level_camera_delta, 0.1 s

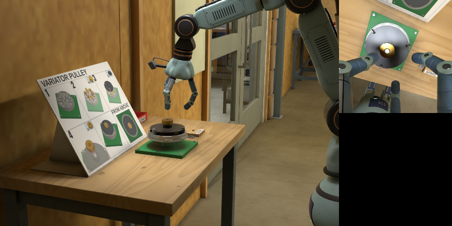R 15 336 1537, -16 99 6, 49 2 87, 65, tips 0 -41 146, 35 20 147, -35 20 147. Base. Camera 486, 0 23 97, 100 0 0

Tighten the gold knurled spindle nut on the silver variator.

R524480518508500519564t500464500i531518500m469518500
